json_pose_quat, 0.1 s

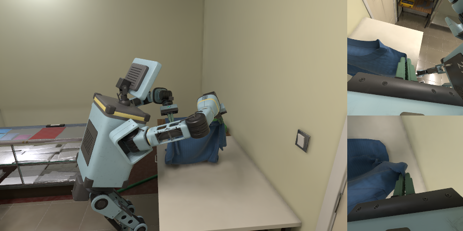R 634 -250 354, 54 8 -84, 74 -51 43, 4. L 354 -109 354, -18 -70 -69, -94 33 -10, 3. Base. Camera -277 -1227 875, 47 81 -34, 86 -50 -1
{"right": {"position": [0.634, -0.250, 0.354], "rotation": [0.104, 0.828, 0.483, 0.265], "gripper": 0.004}, "left": {"position": [0.354, -0.109, 0.354], "rotation": [0.293, 0.516, -0.761, 0.262], "gripper": 0.003}, "base": [0.000, 0.000, 0.000]}

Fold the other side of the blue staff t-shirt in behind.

{"right": {"position": [0.642, -0.234, 0.353], "rotation": [0.105, 0.828, 0.482, 0.265], "gripper": 0.003}, "left": {"position": [0.361, -0.092, 0.354], "rotation": [0.294, 0.517, -0.761, 0.260], "gripper": 0.002}, "base": [-0.006, -0.014, -0.001]}
